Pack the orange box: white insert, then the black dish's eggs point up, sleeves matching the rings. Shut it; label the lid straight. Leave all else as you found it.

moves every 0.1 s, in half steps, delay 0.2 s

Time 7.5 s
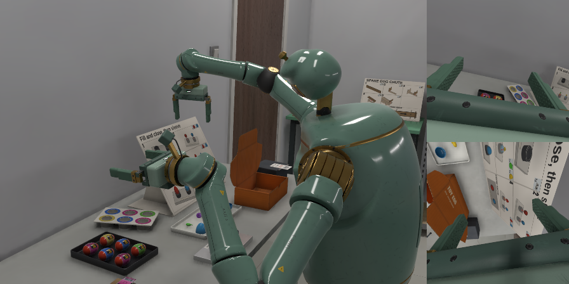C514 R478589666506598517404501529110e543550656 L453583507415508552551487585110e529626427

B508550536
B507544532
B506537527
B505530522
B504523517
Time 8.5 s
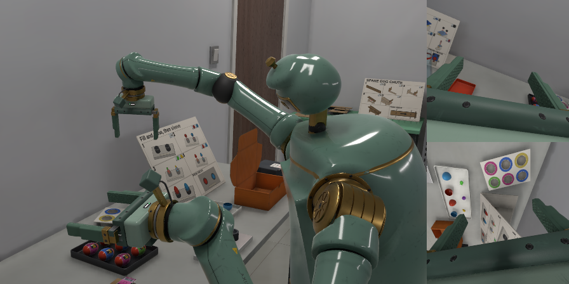C514 R446589605502598517401500511110e514550612 L451583444407508536535487593110e539626384

hold
hold
hold
R493524501
R485554504
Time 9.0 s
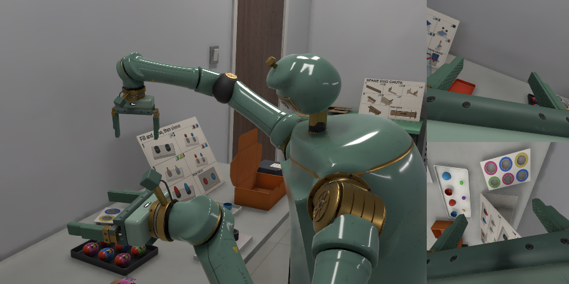C514 R446589605502598517401500511110e514550612 L451583445407508536535487593110e539626384

R474584507
R469602509
R467610508499500502500
R467614508
R470614507
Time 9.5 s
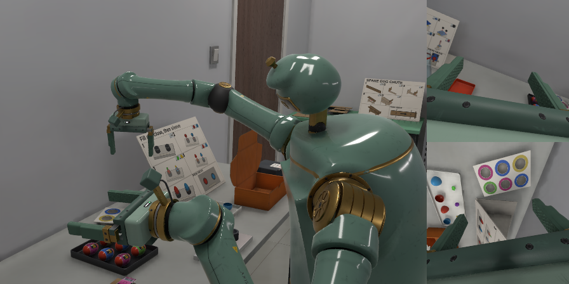C514 R440609607503598517401501511110e508562613 L451583445407508536535487593110e539626384

R475606506e482548487
R488584503
R497560501
R500530500
hold
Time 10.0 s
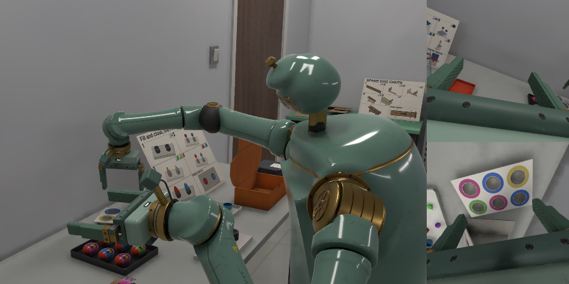C514 R434637609503598517401501511110e504575610 L451583445407508536535487593110e539626384

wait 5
R501498498
hold
hold
hold
R505520498
R509544495
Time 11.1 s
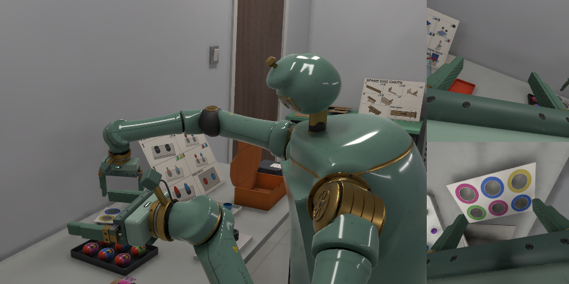C514 R434639609502598517401500511110e504575610 L451583445407508536535487593110e539626384

R510562494
R509568491
R507560495
R504542497499498502500
R503530499
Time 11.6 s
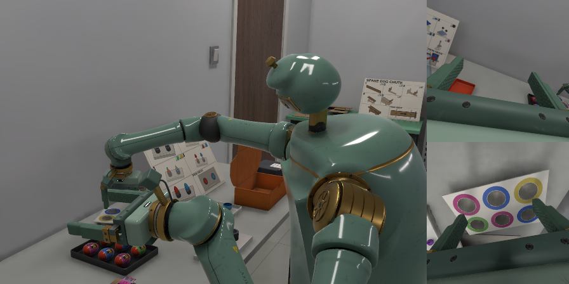C514 R436653607502598518401500511110e504583611 L451583445407508536535487593110e539626384

R502522501
R500514500
R500504500500500500480
hold
hold
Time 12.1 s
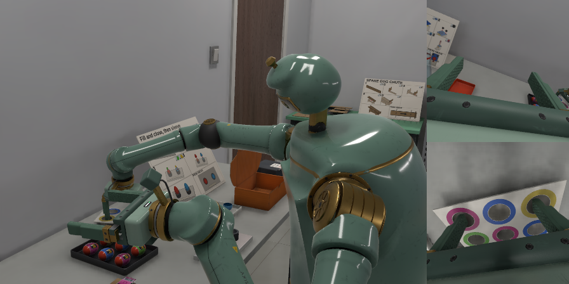C514 R436660607502599517401500511110e504586610 L451583445407508536535487593110e539626384

hold
R500494500
R500468500
R505440498
R526418488494494499500e524450532
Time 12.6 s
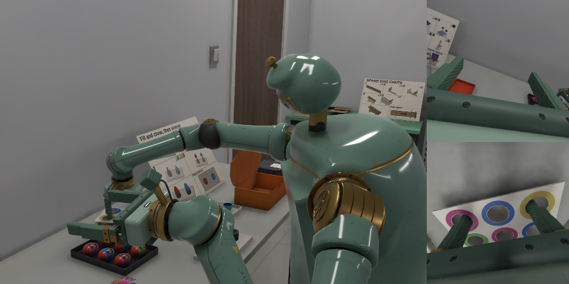C514 R436657607502599517401500511093e504585611 L451584445407508536535487593110e539626384

R549410477487488498500
R574418467485484499500
R593432461483480498500
R603446457483478498500
R605454458485478499500
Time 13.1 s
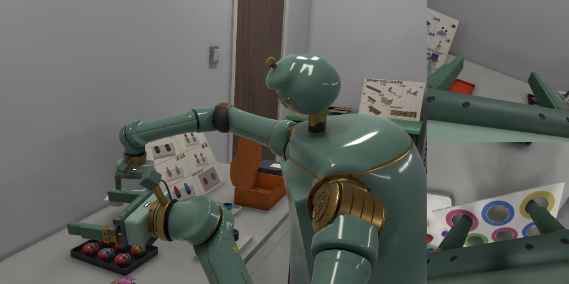C514 R450636600499600507400499499093e517573624 L451583445407508536535487593110e539626384

R611462469485476499500
R615468483487472500500
R616478499488472501500
R616486512490472502500
R617492526491472505500
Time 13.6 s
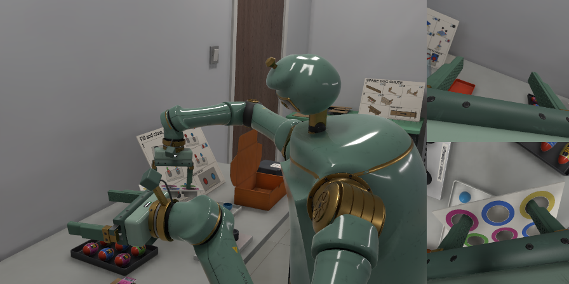C514 R480627593496600494403495476093e541575638 L451583445407508536535487593110e539626384

R614498535494472504500
R613504546496470505500
R606508552497472505500e639558492 Le500498500
R604510560500472504500e634566476
R603512563500472504500e633564460
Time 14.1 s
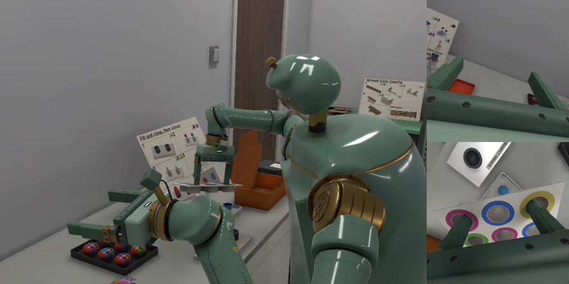C514 R510626603492599487413487452093e578587642 L451583445407508536535487593110e539626384

R598514568503474504500e623554449
R596514571506474505500e610548438
R592512576509474504500e602530436
R589510581509476504500e589510436
R586506589512476503500e576498439
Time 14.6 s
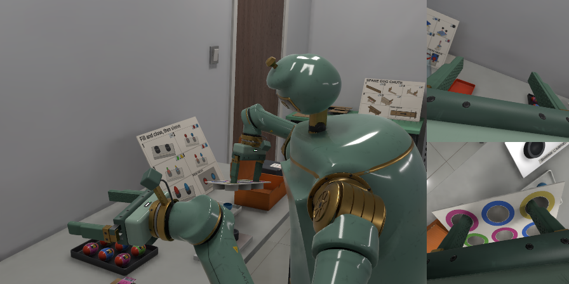C514 R536630621489599487429483431093e610602627 L451583445407508536535487593110e539626384

R580502597513478504500
R568500602514480503500e529506467
R558498610514482503500e511508486
R546494616517482502500e492512503
R535498619517484502500e480514515
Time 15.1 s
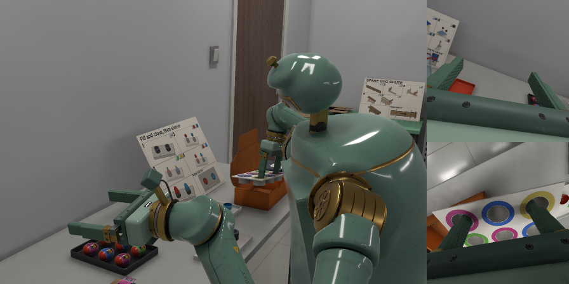C514 R556630647486599495445488417093e622603616 L451584445407508536535487593110e539626384

R523520613517486502500
R510544598517490502500
R498556564513494500500
R490558529
R488548510504500500500
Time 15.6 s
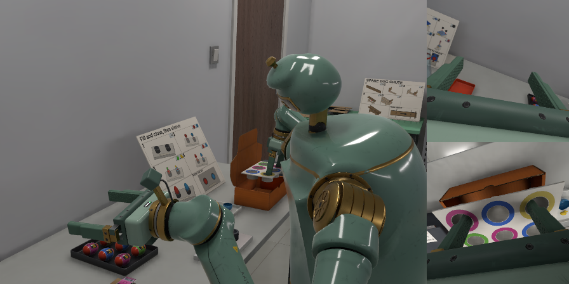C514 R561638673484599506455498411093e612614619 L451583445407508536535487593110e539626384

R490536506e491524491
R494520504e497508496
hold
hold
hold
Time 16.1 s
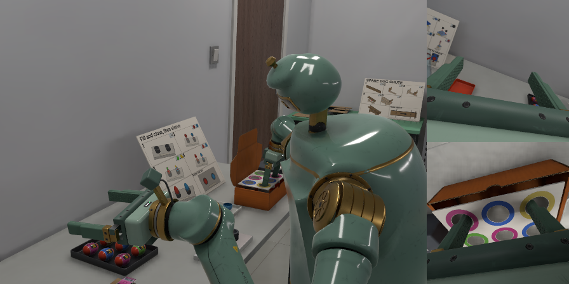C514 R559647674484599507455500411093e610619618 L451583445407508536535487593110e539626384

R499518497500498500500
R497538496
R497544496
R498542499e502514487
R501534498e509504491
R503522499e507500495
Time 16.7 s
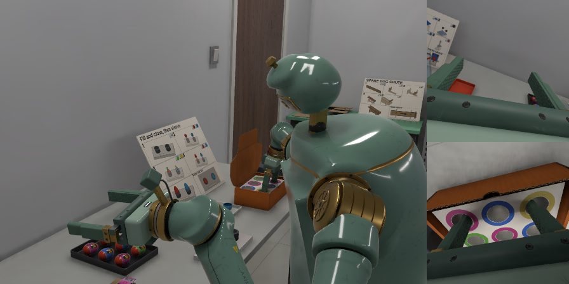C514 R558655674484599507456500410093e609624615 L451583445407508536535487593110e539626384

R500510500
R500504500500500500517
hold
hold
hold
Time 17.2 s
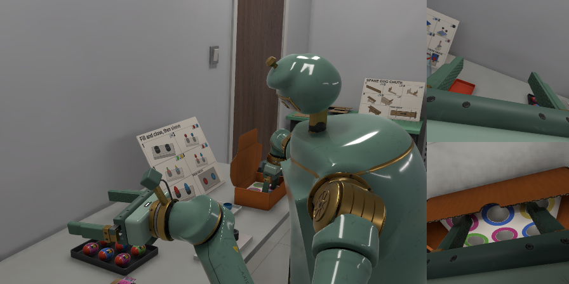C514 R558659674485599507456500410110e609624614 L451583445407508536535487593110e539626384

R500494500
R500470500
R502446501
R503436499e514460518
R501444498
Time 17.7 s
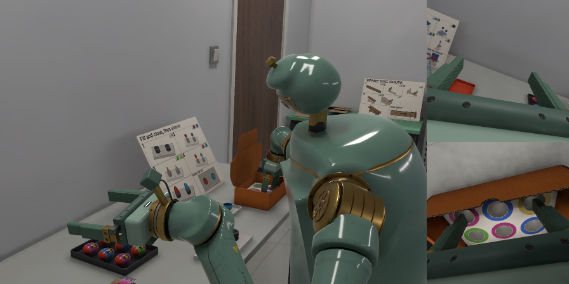C514 R559653674485599507456500410110e611620616 L451583445407508536535487593110e539626384

R498466499
hold
hold
hold
hold
R508472497
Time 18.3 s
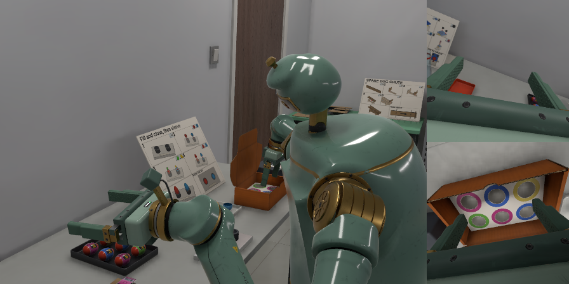C514 R558645674485599507456500410110e613615619 L451583445407508536535487593110e539626384

R510444489498504504500
R497440465495520511500
R481452444490538515460e532474484
R462470423483552521460e529480481
R447486412475562524460e528488478
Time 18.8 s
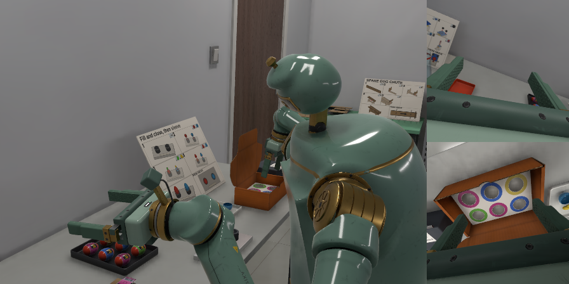C514 R557634667479598507443494418108e618607618 L451583445407508536535487593110e539626384

R441494407468570524467e522490482
R439498410463574522500e518494486
R436498418459574520500e505488498
R433494427455572518500e498484508
R428492438453570515500e488480521
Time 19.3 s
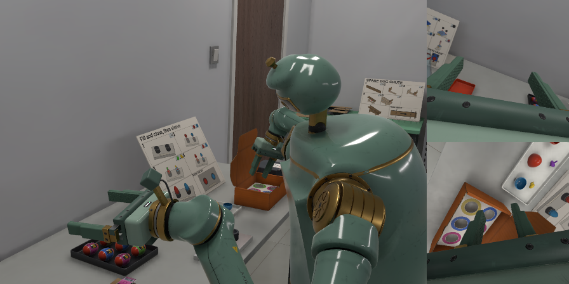C514 R541632644463593500410464475044e623603614 L451583445407508536535487593110e539626384

R425490448450570511500e476480531
R423488456447568508500e468474538
R422484464445568504500e458470544
R421484470443568499500e450474547
R421484475442566496500
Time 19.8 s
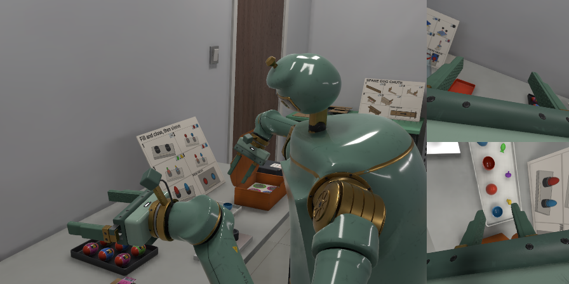C514 R521629631451586487422463551044e617596623 L451583445407508536535487593110e539626384

R421482479443564494500
R423480485440562491500
R426482484440560486500e433478536
R425486481439560484500
R424488474441558480500
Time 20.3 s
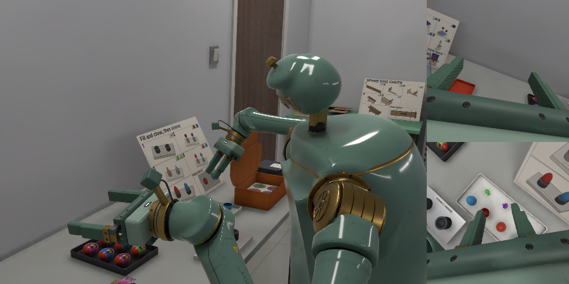C514 R500624626446580473467510594044e601588635 L451583445407508536535487593110e539626384

R428492469440556477500
R432498460439554475500
R436502453439554470500
R444508446442552468500
R450514438441550465500
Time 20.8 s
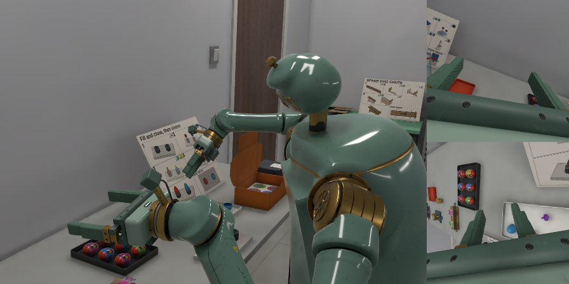C514 R480623616446573458524562575044e582583641 L451583445407508536535487593110e539626384

R458518431441548462500
R464522427441546460500
R471528422441546456500
R477532420445544453500
R479534414446542451500
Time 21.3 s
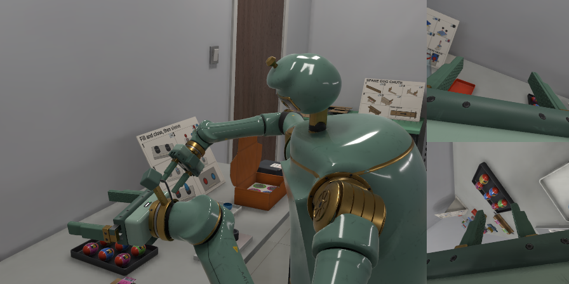C514 R468629597449565444572568513044e566582643 L451583445407508536535487593110e539626384

R480536413445538449500
R480540413448536450500
R480540417456532454500e435514486
R483538425465524458500e436508485
R484534437472518466500
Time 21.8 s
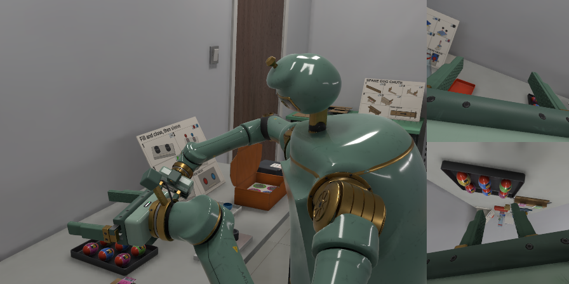C514 R462640574455556431589522460044e549586640 L451583445407508536535487593110e539626384

R483536452481512480500
R486536464491506491500
R493522483497502496500
R498508495
hold
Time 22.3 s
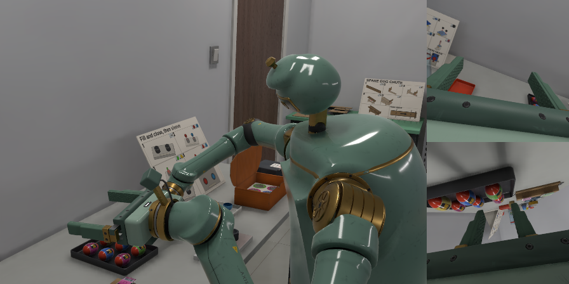C514 R458649562458553426586499450044e538590636 L451583445407508536535487593110e539626384

hold
R491516491
R483534481
R483540476e473532482
R486534478e479532483
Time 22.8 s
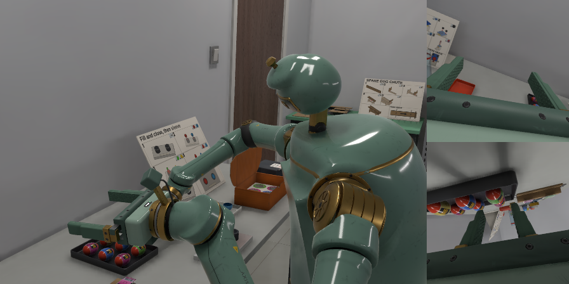C514 R456653560458553426586499450044e534592635 L451583445407508536535487593110e539626384

R491526482
R494518486
R495510493
R499502497500500500485
hold
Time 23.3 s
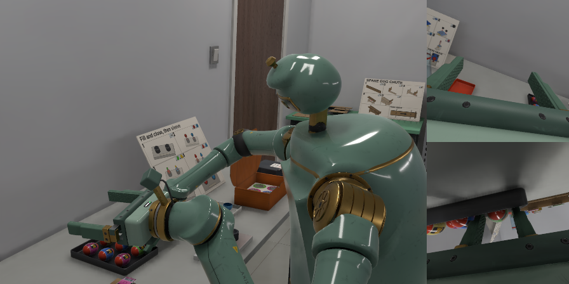C514 R453660556458553427586500450044e530598631 L451583445407508536535487593110e539626384

R502500501
hold
R502494501
R505472507
R513446520501498503500
R528426538505498507500
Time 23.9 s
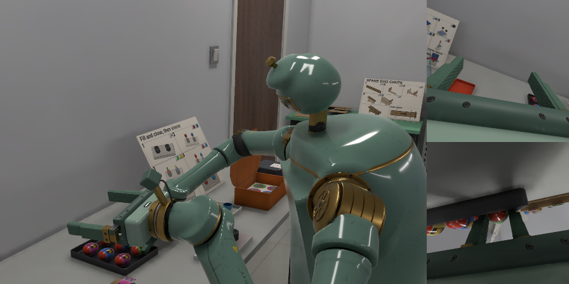C514 R453657556458553427586499450032e531596632 L451583445407508536535487593110e539626384

R545420558509496513500
R562434573515494519500
R575454583520494523500
R581468589524492525500
R584476592529490527500
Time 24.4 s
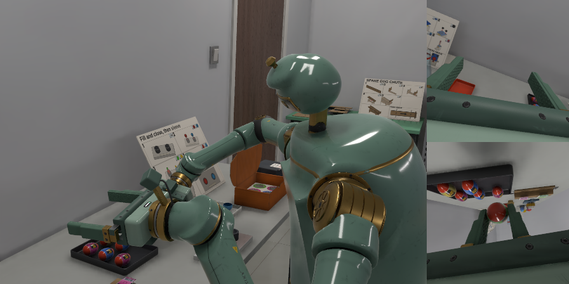C514 R467640573452555432587517453032e554586641 L451583445407508536535487593110e539626384

R586480593533490527500
R585484595535490528500
R585488595540488528500e629490472
R587490596543486525500e626498461
R587492596547486523500e615504451
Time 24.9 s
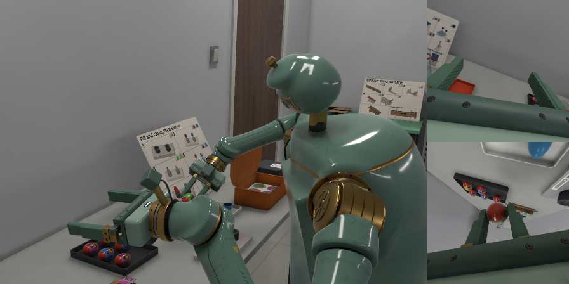C514 R490634598442561446581552472032e590580639 L451583445407508536535487593110e539626384

R587494596549484522500
R589498597553482519500
R590500599557482516500
R592504598558482513500e574522434
R592510594556482509500e562530437
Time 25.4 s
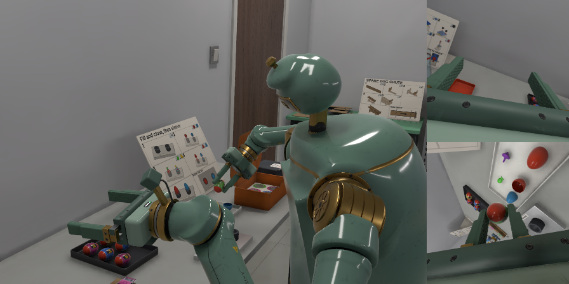C514 R515633624436570468570570514032e619582623 L451583445407508536535487593110e539626384

R578514578547484505500e544516450
R562516559539484501500e522444473
R556516554535486501500e498368490
R561514572540486500500e479358498
R567510599550484498500e478406500
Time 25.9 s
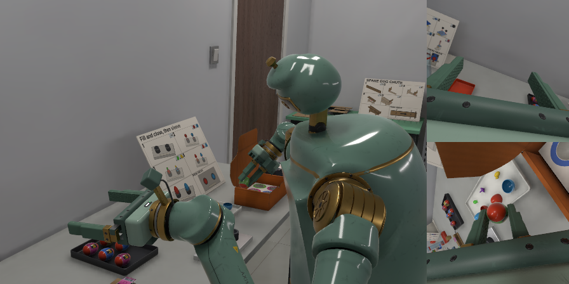C514 R535636643436576488561560552032e628573612 L451583445407508536535487593110e539626384

R559498617552480494500e485464504
R543484626552480490500e489500513
R528476629550480489500e485514522
R517474629545482489500
R513500615537484487500
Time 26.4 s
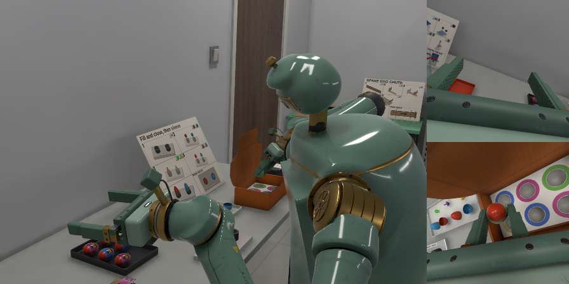C514 R549634674441580513551524582032e624562615 L451583445407508536535487593110e539626384

R507536595530488488500
R503558562522494491500
R499560524511498496500
R499542502
R499518497
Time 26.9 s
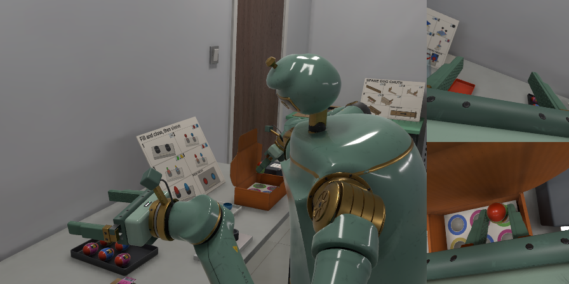C514 R551643694446580526544500590032e618573623 L451583445407508536535487593110e539626384

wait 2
R500498500
hold
R500502500
R501516503
R503530504
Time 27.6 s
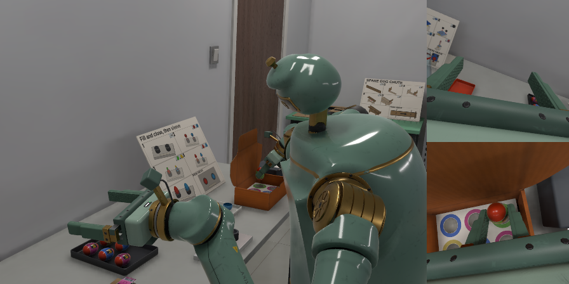C514 R551646694446580526544500590032e617574624 L451583445407508536535487593110e539626384

R503532504
R503528504
R502522501
R501516498
R500508500
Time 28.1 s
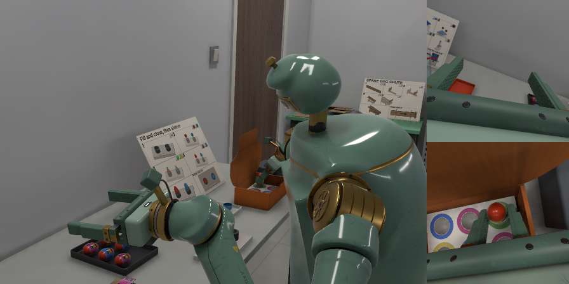C514 R552653695446580526544500590032e616579625 L451583445407508536535487593110e539626384

R502502501500500500510
hold
hold
hold
R501492498
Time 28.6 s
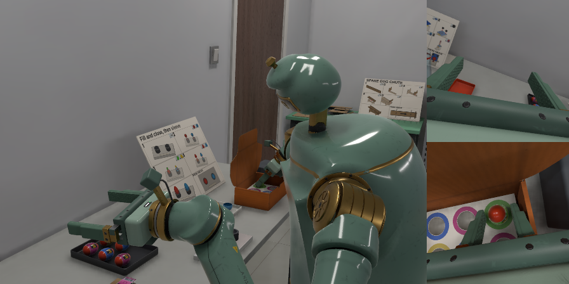C514 R552655695446580526544500590042e616580625 L451583445407508536535487593110e539626384

R509468495
R518442486498502499500
R518416467490506502500
R509408444479508507500
R482434413468514511500
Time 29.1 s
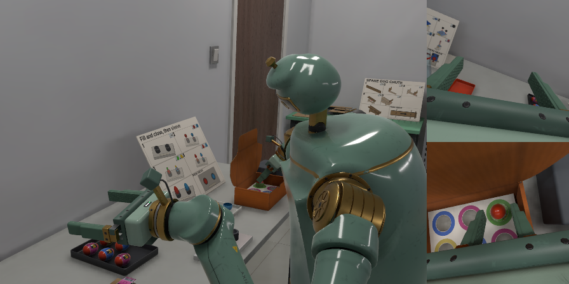C514 R554646693447581526545501589042e620572621 L451583445407508536535487593110e539626384

R458466386459518511500
R441490374450522511500e493444488
R437504374445524509500e485460499
R434512375439524506500e485486508
R432512376437526502500e486506515
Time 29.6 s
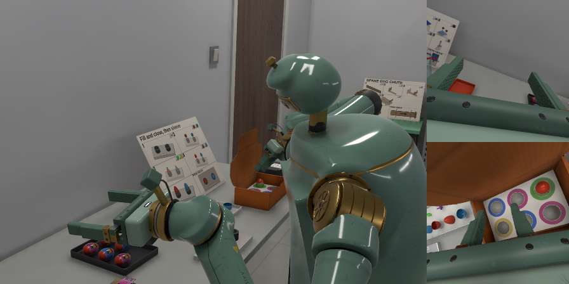C514 R545634666442581507558535574042e621556615 L451583445407508536535487593110e539626384

R429510376436526498500e481516524
R425508379437526496500e474522534
R421504388437524492500e464530542
R413500391437524487500e450534552
R408496397441522485500e428526556
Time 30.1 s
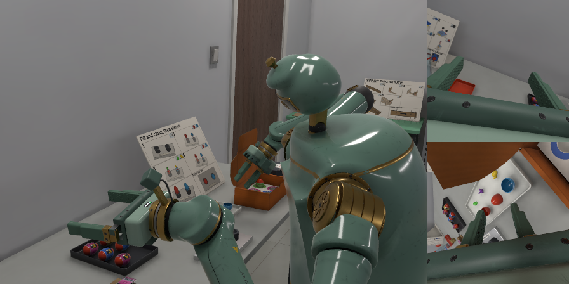C514 R525637634440576477571564527042e614560623 L451583445407508536535487593110e539626384

R405490407444520482500e408512557
R400490413446518478500
R394490420449518477500
R389492422454516475500
R390498424459514475500
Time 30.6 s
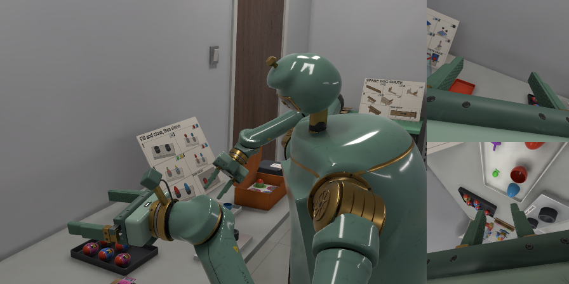C514 R498636609445567450583552479042e589565638 L451583445407508536535487593110e539626384

R392504425463512475500
R391510427465512476500
R389518426469512476500
R392524430475510479500
R395530429480508481500
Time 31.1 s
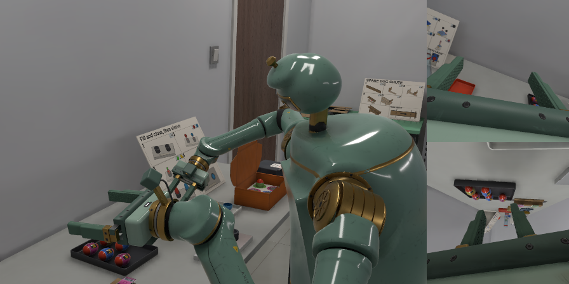C514 R468637589453557433587519455042e558587642 L451583445407508536535487593110e539626384

R410536434486506487500e402564459
R438540445491504491500
R467536464
R488522483
hold
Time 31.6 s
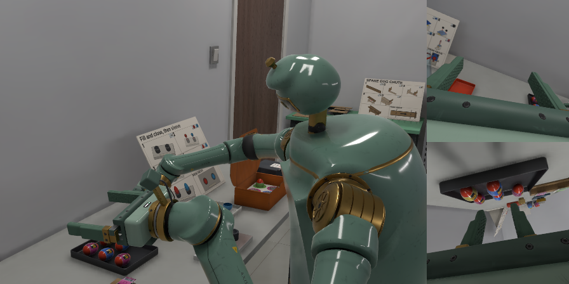C514 R446647572458553426587499450042e536603633 L451584445407508536535487593110e539626384

R500500500
hold
R497502496500500500500
R492518485
R488534474500498500500
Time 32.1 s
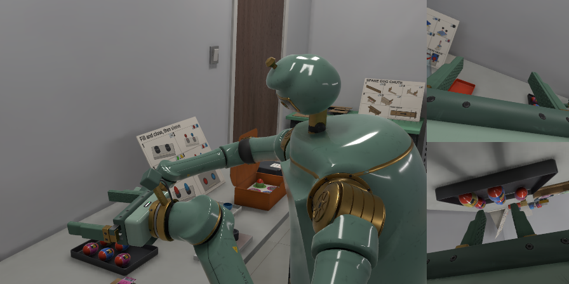C514 R445649571457553427586500449042e535604632 L451583445407508536535487593110e539626384

R485538471
R486534473
R490528480
R493520488
R496508494500500500500
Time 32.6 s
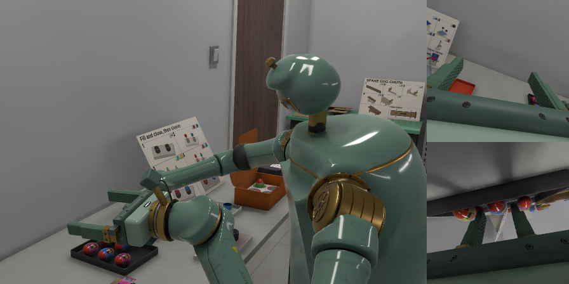C514 R441658564458553426587500451042e530610627 L451583445407508536535487593110e539626384

R501502498500500500487
hold
hold
R500498500
R501492503
